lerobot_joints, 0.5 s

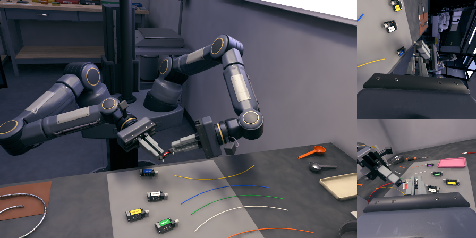R joints 49 93 84 126 14 -60 75, 556 -61 108, 90 38 -20, 33 -92 -21, 6. L joints 0 58 4 60 41 86 145, 551 -1 114, -33 -86 -39, -28 -30 91, 8. Torso joints 419. Camera 1119 -288 560, -78 39 -48, 41 91 8
{"right_j1.pos": 49.0, "right_j2.pos": 92.9, "right_j3.pos": 84.4, "right_j4.pos": 125.6, "right_j5.pos": 14.0, "right_j6.pos": -60.3, "right_j7.pos": 75.2, "right_grip.pos": 6, "left_j1.pos": -0.2, "left_j2.pos": 58.5, "left_j3.pos": 4.0, "left_j4.pos": 60.1, "left_j5.pos": 40.6, "left_j6.pos": 86.1, "left_j7.pos": 145.5, "left_grip.pos": 7, "t1.pos": 418.8}

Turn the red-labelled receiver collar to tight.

{"right_j1.pos": 49.0, "right_j2.pos": 92.8, "right_j3.pos": 84.4, "right_j4.pos": 125.7, "right_j5.pos": 14.2, "right_j6.pos": -60.3, "right_j7.pos": 75.1, "right_grip.pos": 0, "left_j1.pos": -4.6, "left_j2.pos": 51.1, "left_j3.pos": 2.1, "left_j4.pos": 66.9, "left_j5.pos": 32.7, "left_j6.pos": 75.4, "left_j7.pos": 132.2, "left_grip.pos": 5, "t1.pos": 418.8}
